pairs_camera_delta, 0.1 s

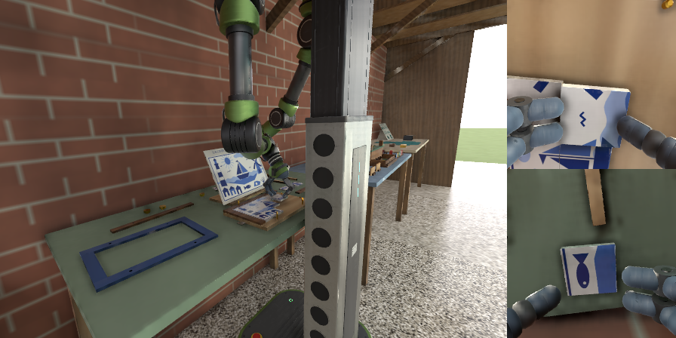R -13 17 1482, 4 98 20, -70 17 -69, 48, tips 0 -33 129, 12 32 130, -12 32 131. L 109 120 976, 3 98 21, 75 11 -65, 42, tips 0 29 129, 12 -30 131, -12 -30 131. Base. Camera 358, -3 -98 -21

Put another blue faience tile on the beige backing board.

R: position x=+0 y=+10 z=+3 rotation rx=+0.4 ry=+0.0 rz=+0.1 thumb thumb_x=+0 thumb_y=+0 thumb_z=+0 index index_x=+0 index_y=+0 index_z=+0 middle middle_x=+0 middle_y=-1 middle_z=+0 | L: position x=+0 y=+0 z=+0 grip=-15 thumb thumb_x=+0 thumb_y=-19 thumb_z=-9 index index_x=+0 index_y=+15 index_z=-6 middle middle_x=+0 middle_y=+17 middle_z=-7 | base forward=+0 left=+0 turn_left=+0.0
